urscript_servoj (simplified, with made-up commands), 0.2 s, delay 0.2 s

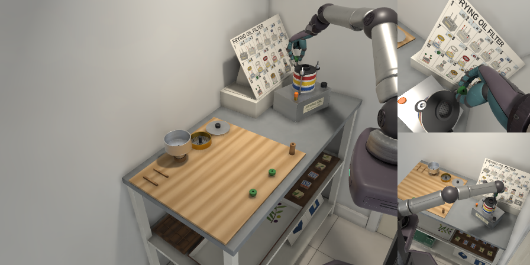R joints 73 67 28 37 2 54 -52, 451 -617 1113, -2 0 -100, 96 -28 -1, 22, tips 17 28 125, 24 62 126, 6 67 126, -10 40 66, -22 39 59. Torso joints 835. Base. Camera 198 853 1769, 39 -71 -59, -90 -42 -8
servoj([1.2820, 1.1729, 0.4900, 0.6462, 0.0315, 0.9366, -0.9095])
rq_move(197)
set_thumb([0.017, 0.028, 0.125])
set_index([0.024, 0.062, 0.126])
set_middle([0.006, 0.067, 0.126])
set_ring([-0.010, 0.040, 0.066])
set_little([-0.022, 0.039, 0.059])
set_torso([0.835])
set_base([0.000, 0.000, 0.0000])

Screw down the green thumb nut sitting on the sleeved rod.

servoj([1.2097, 1.0295, 0.2900, 0.8859, 0.0177, 0.6523, -0.4527])
rq_move(248)
set_thumb([0.017, 0.046, 0.119])
set_index([0.022, 0.055, 0.123])
set_middle([0.006, 0.057, 0.122])
set_ring([-0.010, 0.040, 0.062])
set_little([-0.020, 0.039, 0.056])
set_base([0.000, 0.000, -0.0005])
